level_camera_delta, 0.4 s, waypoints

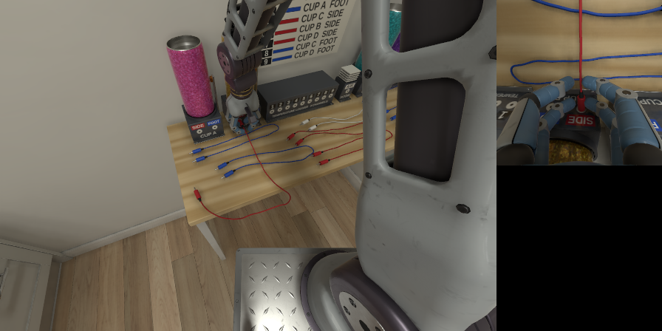R -15 445 482, 2 98 18, -92 9 -38, 10, tips 18 -14 146, 18 12 145, -18 15 147, -18 -14 146. Base. Head 0 55. Camera 493, 0 82 58, 100 0 0

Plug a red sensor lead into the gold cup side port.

R580470490500500500513t500496501i500508501m500504500r500495501 B500500500
